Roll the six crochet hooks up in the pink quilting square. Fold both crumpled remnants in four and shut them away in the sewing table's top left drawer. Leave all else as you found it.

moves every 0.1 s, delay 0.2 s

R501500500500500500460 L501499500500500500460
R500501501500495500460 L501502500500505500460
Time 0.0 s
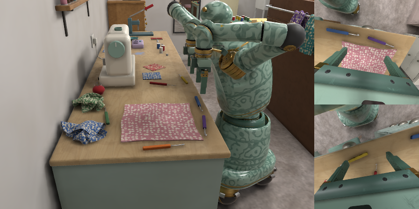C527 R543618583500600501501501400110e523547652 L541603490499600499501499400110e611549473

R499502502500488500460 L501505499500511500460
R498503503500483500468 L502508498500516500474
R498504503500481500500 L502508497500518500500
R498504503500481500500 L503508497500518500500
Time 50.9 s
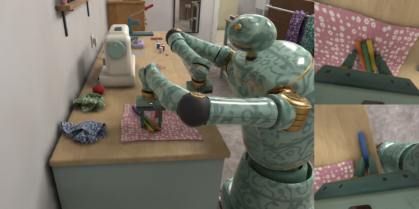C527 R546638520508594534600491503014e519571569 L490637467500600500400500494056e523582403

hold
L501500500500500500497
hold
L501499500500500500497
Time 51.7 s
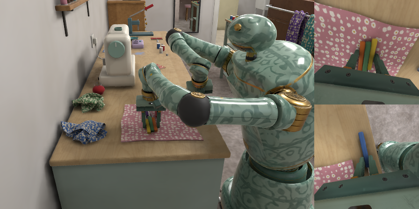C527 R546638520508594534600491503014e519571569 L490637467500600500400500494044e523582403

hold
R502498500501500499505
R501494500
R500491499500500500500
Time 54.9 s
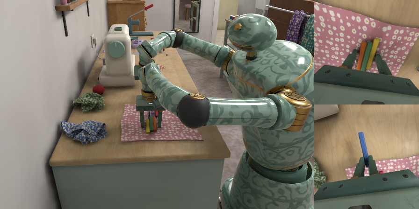C527 R485623527498594534600500506013e520572573 L490637467500600500400500494056e523583403

R499499493 L500484497
R499500494 L496483490
R500499494 L494482482
R500499491 L490484473
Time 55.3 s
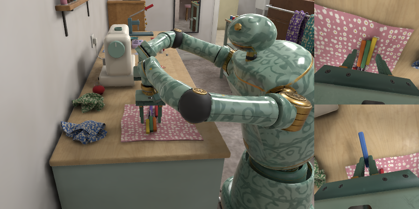C527 R485623524498594534600500506013e519572571 L490630466500600500400500494056e523579403

R499500486 L488487467
R498502473 L486488464
R498504460 L486488463
R499505453 L486489463
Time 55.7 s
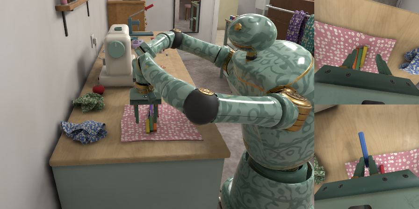C527 R484624519498594534600500506013e518572567 L485624455500600501400500494056e526577397

R499506453 L485491463
R499507457 L484494464
R499510462 L483497464499500501500
R500512474e496514476 L482499464
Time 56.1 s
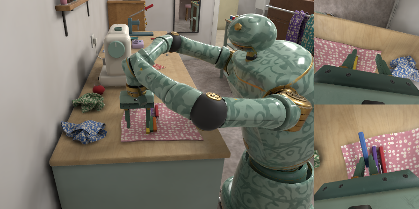C527 R483626501498594534600500506013e514572551 L479620439501600501400501494056e529576389

R500513486 L482499465
R500514493 L482499465
R501513495 L484499467
R501508497 L490499478
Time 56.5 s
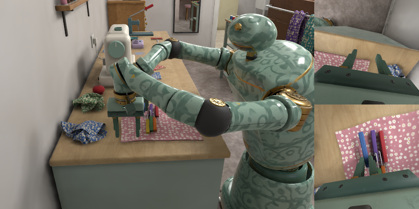C527 R483631491498594534600500506013e513576540 L471620424500600500400500494056e531578385

hold
L500499500
hold
R500499500500500500510
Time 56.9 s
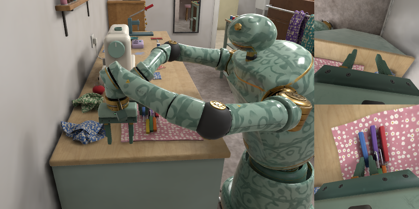C527 R483635490498594534600500506013e512579539 L468620416500600500400500494056e531580385

R501499501500500500509
hold
hold
hold
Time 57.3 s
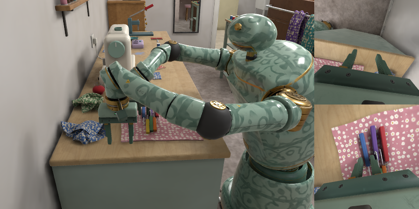C527 R483634490498594534600500506022e512579539 L468620416500600500400500494056e531580385

hold
R500494498500500500534 L501499507
R500488497 L500500513
R500485497 L500500517
R499485498 L500501517
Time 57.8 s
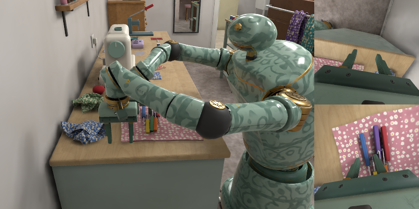C527 R483633489498594534600500506054e512579539 L468620418500600500400500494056e531580385

R495488502496500499500 L501501517
R491492507492501498500 L501501516
R487496513489501498500 L500501517
R486498514488500497500 L500501518
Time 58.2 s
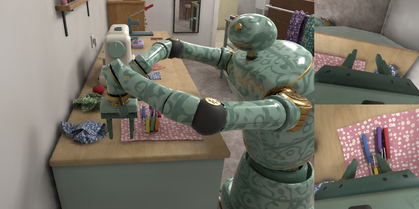C527 R481628490499595530600499506056e513575538 L468621425500600500400500494056e529579389

R485499515488500497500 L500503526500500499500
R486499514489501497500 L500505536500500498500
R486499514489501498500 L500507546500500497500
R486500513489500498500 L501508551501500497500
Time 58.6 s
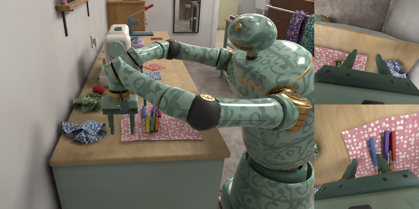C527 R475627495504599514600496506056e512580548 L467622435501600500400501494056e526579394

R487505511492500498500 L501508552501500497500
R488509508496500499500 L500510549
R490513505 L500516538500500499500
R492512504 L500520523500500499500
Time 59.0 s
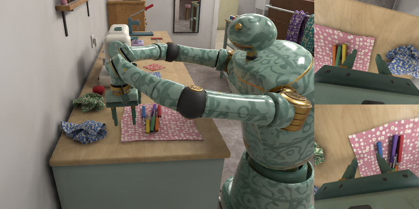C527 R469628500507600501600493506056e512584554 L467626455506600500400506494056e522580410

R495508502 L500514509
L500505503
L501499500
hold
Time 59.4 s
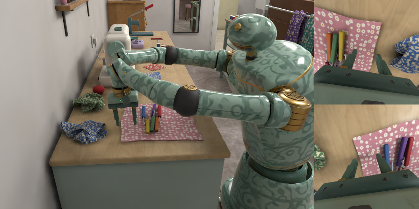C527 R466633501507600501600493506056e512588554 L466632464507600500400507494056e520584421

R501500500
hold
hold
L501499499
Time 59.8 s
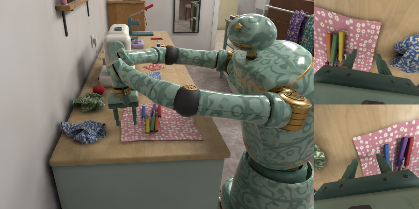C527 R466633501507600501600493506056e512588554 L467632464507600500400507494056e520584420

hold
hold
hold
R500505500 L500505500
R500510500 L500510499
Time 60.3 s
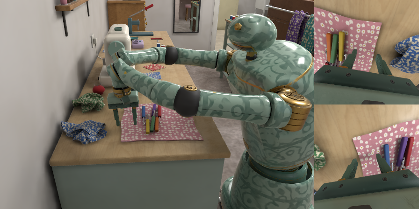C527 R466633501507600501600493506056e512588554 L467632464507600500400507494056e520584420

R500512499 L500512499
R500510499 L500510499
R501508500 L501508500
R501506500 L501506500
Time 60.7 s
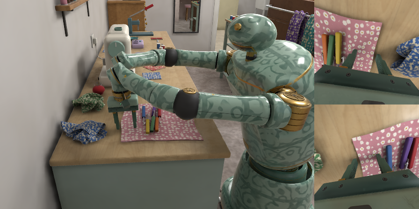C527 R466637501507600501600493506056e512591554 L466636463507600500400507494056e520586420

R500503500 L500503500
hold
hold
R502503500500500499497 L502502500500500499497
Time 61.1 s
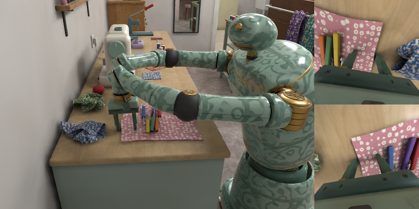C527 R466638501506600501600494506056e512592554 L466638463506600500400506494056e520588419

R504503500 L504502500
R506503500500500499497 L506502500500500500497
R507503500 L507502500
R508503500500500499497 L507501499500501499497
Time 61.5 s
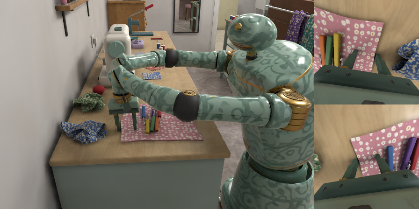C527 R466638501506600500600494506051e512592555 L467638463506600500400506494050e520588419

R508503501 L507501500
R506503501500500498497 L505501500500500499497
hold
R502503500500500499497 L502501500500500499497
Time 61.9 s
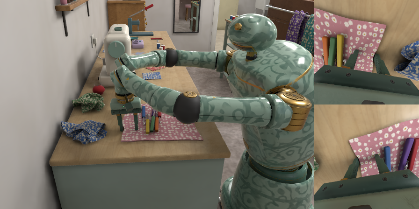C527 R468638501505600500600495506046e512592557 L469638463506600501400506495045e520588416

hold
R502503500500500499497 L501501500500500499497
hold
R502503501501501499497 L501501500500500500497
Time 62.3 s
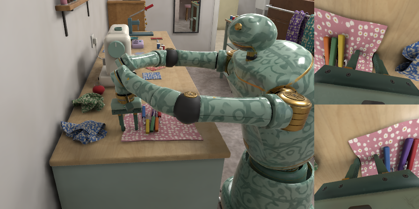C527 R469638501506600500600494506040e512592557 L469638463507600501400507495039e520588416

hold
R501503501500500499497 L500501499500500500497
hold
R501503500500500499497 L500501500499500500497
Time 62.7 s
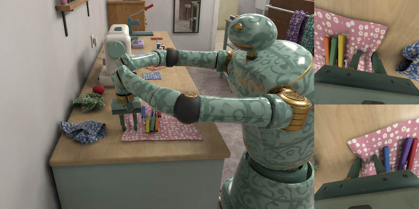C527 R469638501506600500600494505038e512592557 L469638463507600501400507495036e520588416

hold
R501503501500500500497 L500501500500500500497
hold
R500502501501500500497 L500501500500500500497
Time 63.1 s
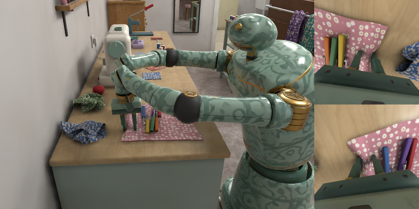C527 R469638501507600500600493506029e512592556 L470638463507600500400507495027e520588416

hold
R500503500500500500497 L500501499500500501497
hold
R500502500500500500497 L499502500500500500497
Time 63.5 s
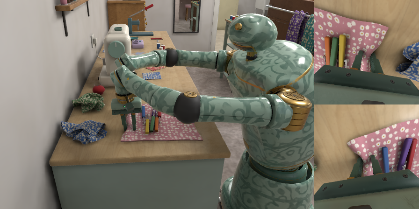C527 R469638501507600500600493506023e512592556 L470638463507600501400507494021e520588416

hold
R499503501501500500497 L499502500499500500497
hold
R499503501500500500497 L500502499500500500497
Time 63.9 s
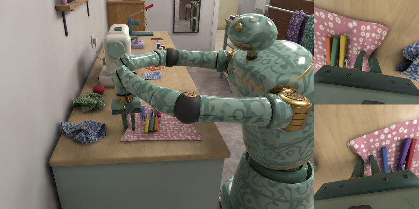C527 R469638501507600500600493506018e512592557 L470638463507600501400507494016e520588416

hold
R499503500500501501497 L499502499500500501497
hold
R499503501500500500497 L499502499499500500497
